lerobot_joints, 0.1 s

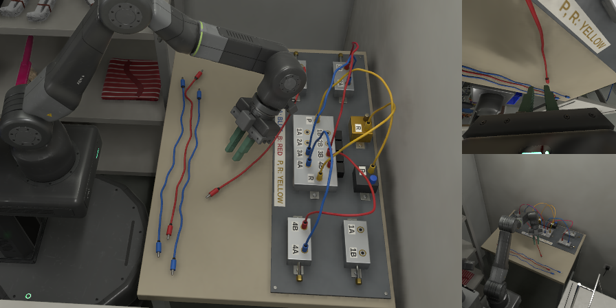R joints -8 47 67 -17 98 -27, 556 -57 881, -47 -35 -81, 60 -80 0, 20. Torso joints 329. Base. Camera 584 -811 1948, -3 57 -82, 100 5 0
{"j1.pos": -8.0, "j2.pos": 47.1, "j3.pos": 67.1, "j4.pos": -16.7, "j5.pos": 98.1, "j6.pos": -26.6, "grip.pos": 18, "t1.pos": 329.1, "forward.pos": 0.0, "left.pos": 0.0, "turn_left.pos": 0.0}

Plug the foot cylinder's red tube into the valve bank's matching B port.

{"j1.pos": -7.3, "j2.pos": 49.2, "j3.pos": 69.8, "j4.pos": -22.8, "j5.pos": 97.7, "j6.pos": -30.0, "grip.pos": 18, "t1.pos": 329.1, "forward.pos": 0.0, "left.pos": -0.1, "turn_left.pos": 0.0}
